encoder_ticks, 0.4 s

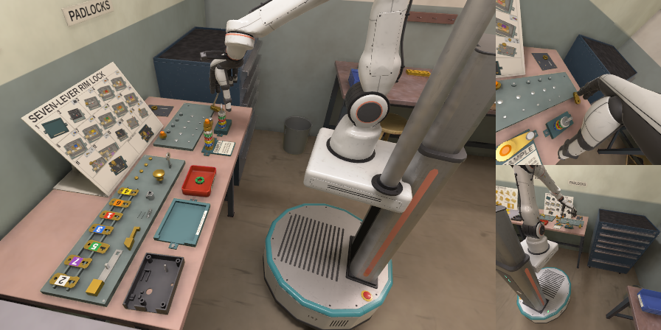R joints -10 1 122 -59 52 72, 575 -7 973, 0 0 -100, 70 -71 0, 136, tips 22 -12 176, 34 146 178, 9 147 178, -14 57 94, -31 55 85. Torso joints 476. Base. Camera 148 850 1443, 26 -72 -65, -93 -36 3
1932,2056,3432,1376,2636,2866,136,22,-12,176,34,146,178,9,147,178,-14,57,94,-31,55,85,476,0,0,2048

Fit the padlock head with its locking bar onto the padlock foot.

1962,2063,3406,1373,2648,2904,92,21,14,176,34,123,178,9,125,178,-14,57,94,-30,56,84,476,0,0,2048
